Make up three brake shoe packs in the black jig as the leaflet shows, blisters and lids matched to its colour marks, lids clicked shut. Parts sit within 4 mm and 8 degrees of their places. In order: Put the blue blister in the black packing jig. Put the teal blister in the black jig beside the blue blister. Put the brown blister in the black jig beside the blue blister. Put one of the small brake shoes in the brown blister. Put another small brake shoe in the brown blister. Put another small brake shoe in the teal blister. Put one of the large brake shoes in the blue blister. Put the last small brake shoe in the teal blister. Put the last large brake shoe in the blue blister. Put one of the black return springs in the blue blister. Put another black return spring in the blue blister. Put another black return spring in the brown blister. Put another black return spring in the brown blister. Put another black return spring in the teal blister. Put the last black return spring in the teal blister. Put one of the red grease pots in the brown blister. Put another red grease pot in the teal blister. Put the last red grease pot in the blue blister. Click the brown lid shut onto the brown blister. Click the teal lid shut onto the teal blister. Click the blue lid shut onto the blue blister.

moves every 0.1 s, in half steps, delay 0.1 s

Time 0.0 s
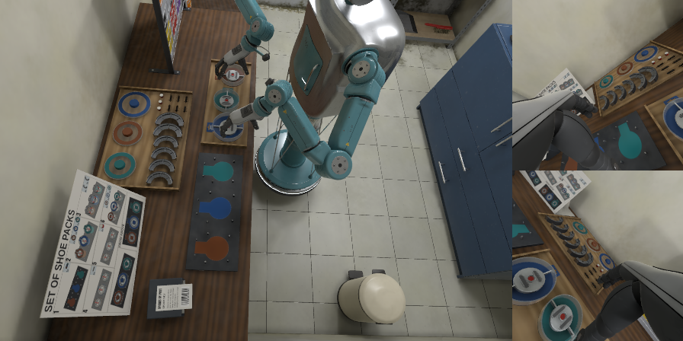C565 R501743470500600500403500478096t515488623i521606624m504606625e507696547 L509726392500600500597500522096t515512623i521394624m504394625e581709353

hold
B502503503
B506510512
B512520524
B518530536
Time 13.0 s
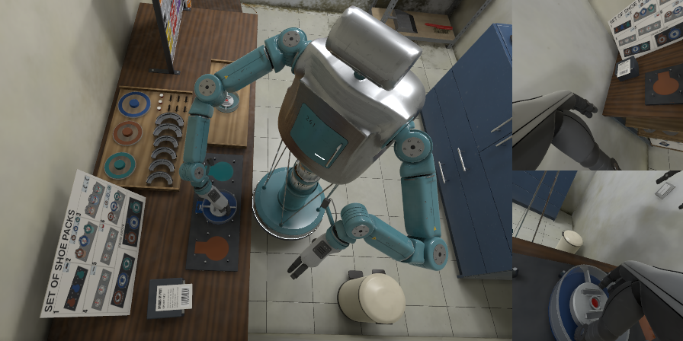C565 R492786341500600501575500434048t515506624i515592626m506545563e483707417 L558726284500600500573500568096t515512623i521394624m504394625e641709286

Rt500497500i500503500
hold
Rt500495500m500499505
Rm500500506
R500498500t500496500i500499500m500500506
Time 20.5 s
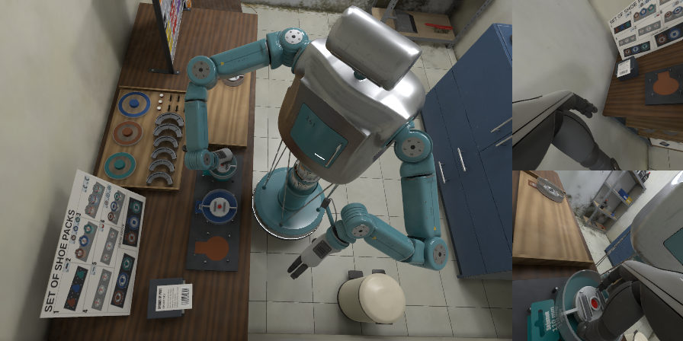C565 R493777381500600503580499560038t515511624i515584626m506544563e478695422 L558726284500600500573500568096t515512623i521394624m504394625e641709286

R499540498503500500500
R500534500503500500500
R500528500
R500516500
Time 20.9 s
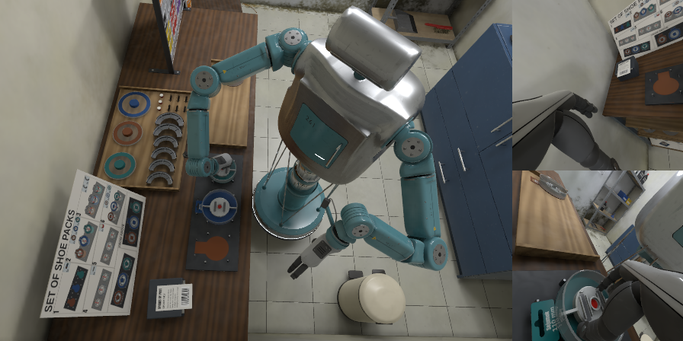C565 R493785381500600505580497561038t515511624i515584626m506544563e480700419 L558726284500600500573500568096t515512623i521394624m504394625e641709285

R500506500
hold
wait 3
Rt500504500i500496500
Rt500499500i500499500
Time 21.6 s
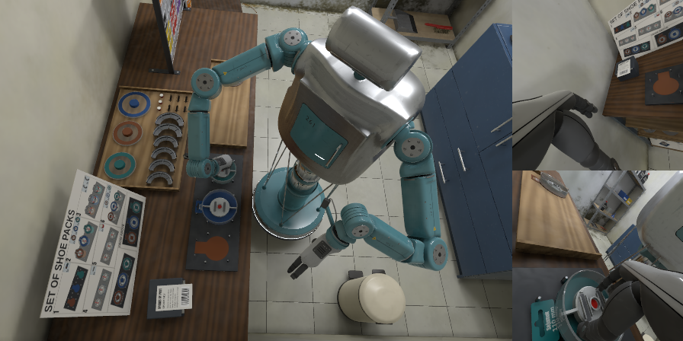C565 R493786380500600505580498561038t515511624i515584626m506544563e480701418 L558726284500600500573500568096t515512623i521394624m504394625e641709285

Ri500501500
Rt500498500i500502500
Rt500498500i500503500
Rt500497500i500503500
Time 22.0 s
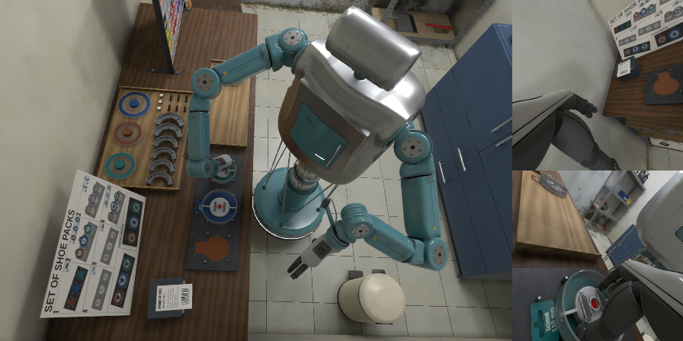C565 R493786380500600505580498561041t515509624i515586626m506544563e480701418 L558726284500600500573500568096t515512623i521394624m504394625e641709285

Rt500498500
Rt500497500i500501500m500499504
R500490500m500500506
R500474500t500498500m500500506
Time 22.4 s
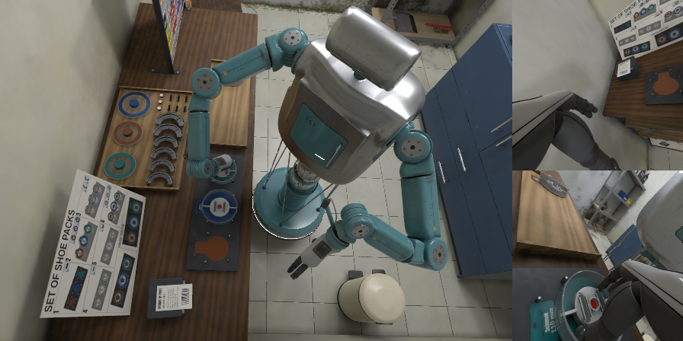C565 R493785381500600505580498561045t515506624i515588626m506544565e480701418 L558726284500600500573500568096t515512623i521394624m504394625e641709285

R502456512500506500500t500497500i500503500m500500506
R502440534500516500500t500497500m500500505e475456558
R504444566499532498500m500500504e472454596
R506464597499550498500
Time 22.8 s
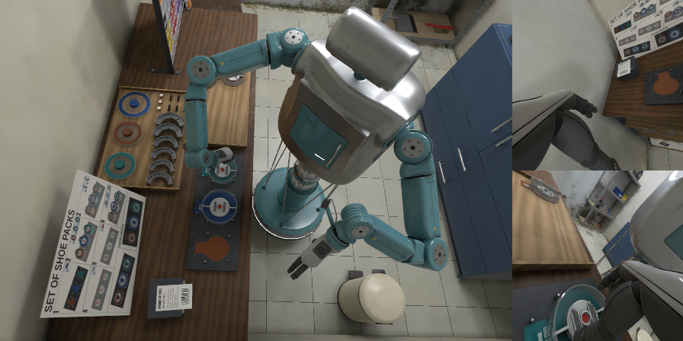C565 R493775385499600504584498554049t515503624i515591626m506544572e476695425 L558726283500600500573500568096t515512623i521394624m504394625e641709285

R508482619500560500500
R507488625500564500500
R508490623499562498500
R508492623499560498500
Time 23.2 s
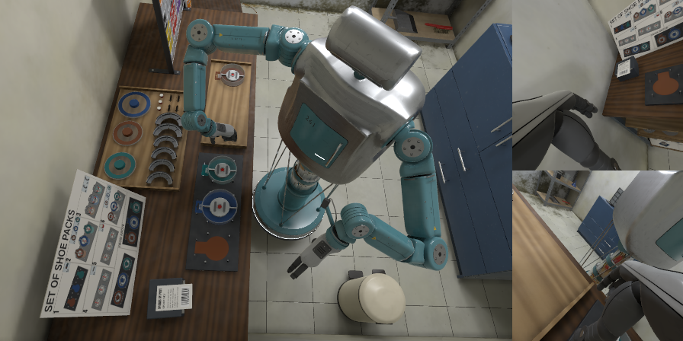C565 R495771410501600503599499512050t515503624i515591626m506544574e475689458 L558726284500600500573500568096t515512623i521394624m504394625e641709286

R508494623500560500500
R508496623500562500500
R508498623500562500500
R508500623500562500500e614472606
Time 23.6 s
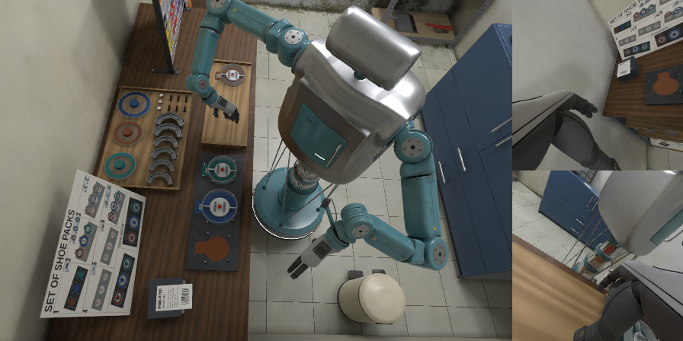C565 R496770440502600501592499461050t515503624i515591626m506544574e497682497 L558726284500600500573500568096t515512623i521394624m504394625e641709286

R508502623500560500500e620476586
R508504623500560500500e621478570
R508506623500560500500
R507508622501560502500
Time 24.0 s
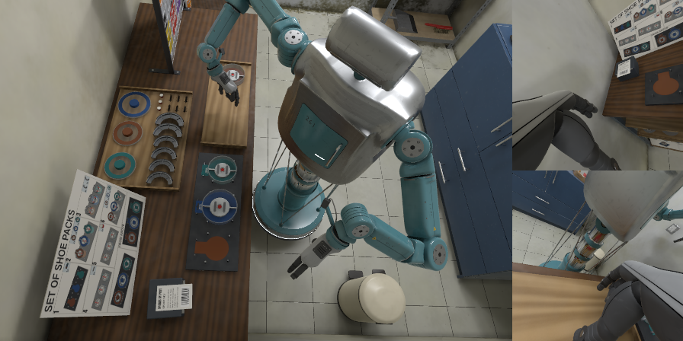C565 R498770463502600500570499428050t515503624i515591626m506544574e516678511 L558726284500600500573500568096t515512623i521394624m504394625e641709285

R507510622501562502500
R507514622501562502500
R509516621501560502500
R509516615501558502500
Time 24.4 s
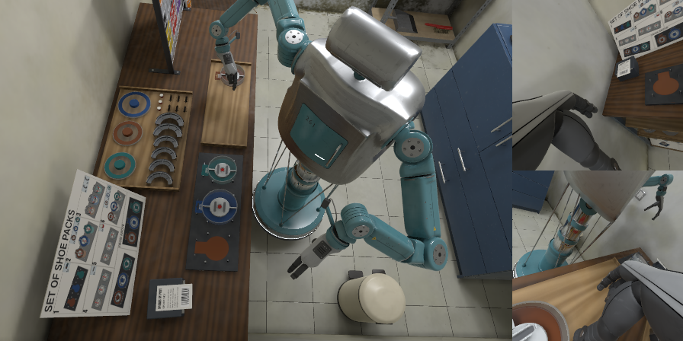C565 R499773490501600499530499405050t515503624i515591626m506544574e536676517 L558726284500600500573500568096t515512623i521394624m504394625e641709285

R508514593501548502500
R504510566503532500500
R501506537502518499500
hold
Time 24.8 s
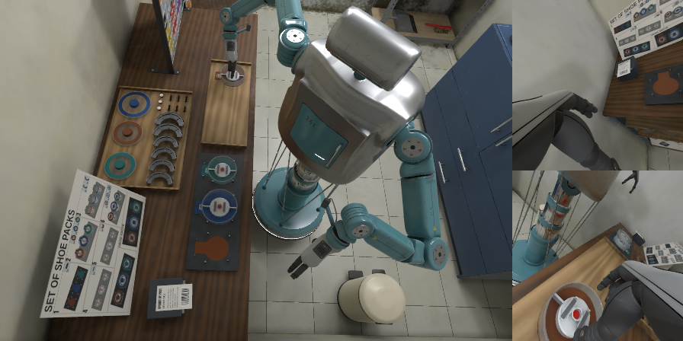C565 R500775508500600500500500400050t515503624i515591626m506544574e546680518 L558726284500600500573500568096t515512623i521394624m504394625e641709285

R500500503
R500500500501500502500
hold
hold
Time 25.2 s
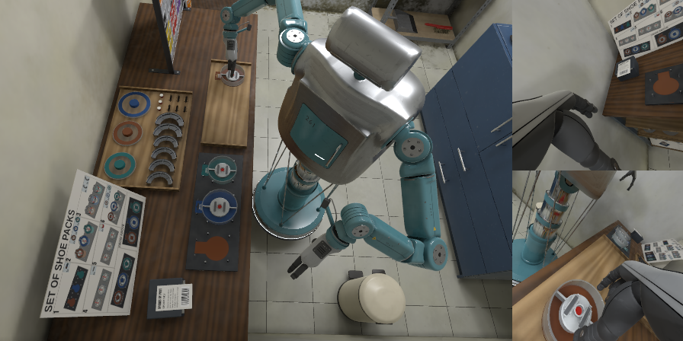C565 R500775508500600500498500400050t515503624i515591626m506544574e547681518 L558726284500600500573500568096t515512623i521394624m504394625e641709285

R502514499500502500500
R503528500500504500500
R502538499
R502542499500502500500
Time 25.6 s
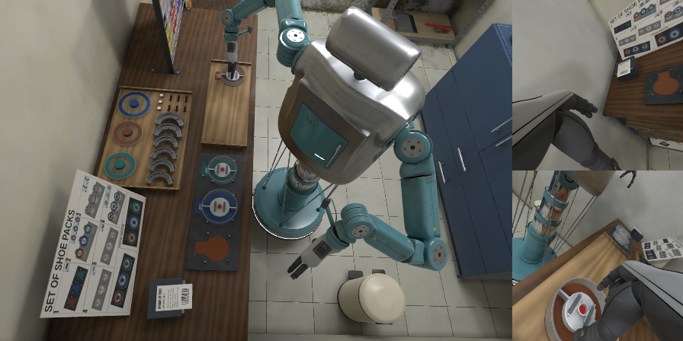C565 R501779508500600500496500400050t515503624i515591626m506544574e547683518 L558726284500600500573500568096t515512623i521394624m504394625e641709285

R500540500
R500532500
R500518500
hold
